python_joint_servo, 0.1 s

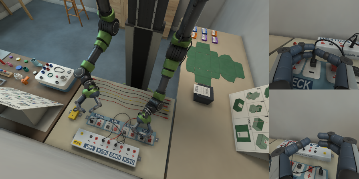R joints 10 -19 91 94 -65 -16, 504 -138 202, 97 25 -7, 25 -97 3, 17, tips 0 -18 130, 12 17 131, -12 17 131. L joints -5 -8 52 143 -47 -64, 513 173 61, 98 17 -7, 17 -99 -3, 1, tips 0 9 127, 12 -7 129, -12 -10 130. Torso joints 783. Base. Camera 664 124 810, -52 -10 -85, -28 96 6
right.servo_j([0.180, -0.330, 1.596, 1.636, -1.130, -0.288])
right.gripper.move(0.017)
right.move_thumb(0.000, -0.018, 0.130)
right.move_index(0.012, 0.017, 0.131)
right.move_middle(-0.012, 0.017, 0.131)
left.servo_j([-0.079, -0.132, 0.912, 2.504, -0.818, -1.117])
left.gripper.move(0.001)
left.move_thumb(0.000, 0.009, 0.127)
left.move_index(0.012, -0.007, 0.129)
left.move_middle(-0.012, -0.010, 0.130)
torso.move(0.783)
base.move(0.000, 0.000, 0.000)

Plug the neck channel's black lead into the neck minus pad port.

right.servo_j([0.179, -0.330, 1.596, 1.635, -1.129, -0.287])
right.move_index(0.012, 0.017, 0.130)
left.servo_j([-0.080, -0.117, 0.863, 2.522, -0.844, -1.144])
left.gripper.move(0.000)
left.move_thumb(0.000, -0.009, 0.112)
left.move_index(0.012, 0.008, 0.119)
left.move_middle(-0.012, 0.007, 0.119)
